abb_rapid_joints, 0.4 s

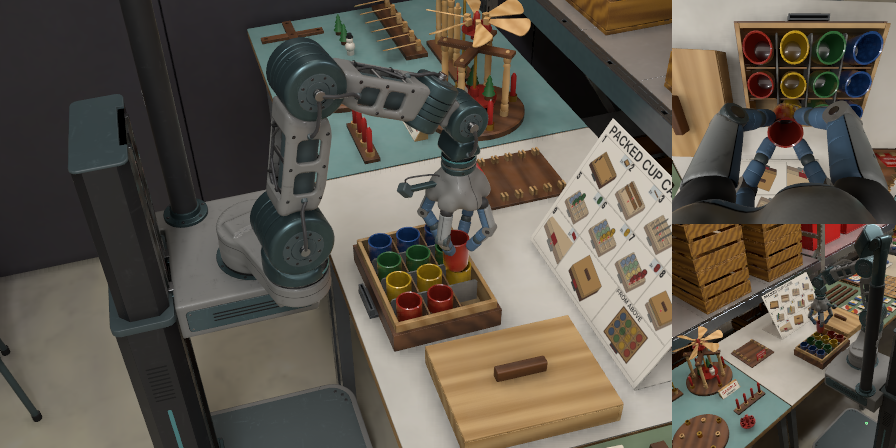R joints 72 -80 3 122 -1 54 -37, 413 -110 162, 0 1 -100, 69 72 0, 41, tips 0 -28 158, 32 0 157, 0 32 157, -29 0 157. Torso joints 590. Base. Camera -5 -1197 1142, 14 77 -63, 97 -24 -7
MoveAbsJ [72.0,-80.5,3.5,122.1,-0.8,54.5,-37.1], vmax, fine, tool0;
g_MoveTo 40.5;
Set_thumb [0.0,-27.9,157.6];
Set_index [31.5,0.0,157.3];
Set_middle [0.0,31.6,157.4];
Set_ring [-28.7,0.0,157.2];
Set_torso [589.8];
Set_base [0.0,0.0,0.0];

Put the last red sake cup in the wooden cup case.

MoveAbsJ [78.4,-80.3,9.6,115.9,-0.1,54.3,-44.2], vmax, fine, tool0;
g_MoveTo 26.0;
Set_thumb [0.0,-17.9,153.8];
Set_index [17.0,0.0,151.6];
Set_middle [1.0,16.6,152.3];
Set_ring [-16.0,0.0,151.9];
Set_base [0.1,0.0,0.0];
